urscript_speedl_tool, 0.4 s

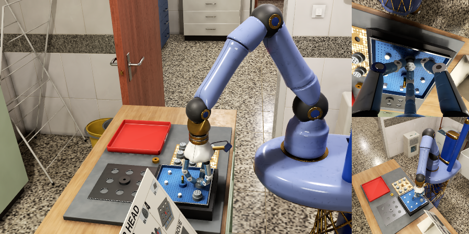R 41 751 953, 0 100 -1, -44 -1 -90, 19, tips 0 -18 146, 15 9 146, -14 8 146. Base. Camera 841, -2 48 88, 100 5 0

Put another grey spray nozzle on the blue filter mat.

speedl(in_tool([-0.001, 0.000, 0.012, 0.00, 0.00, 0.00]), a=5)
rq_move(247)
set_thumb([0.000, 0.000, 0.000])
set_index([0.000, 0.000, 0.000])
set_middle([0.002, 0.002, -0.002])
set_base([0.000, 0.000, 0.000])
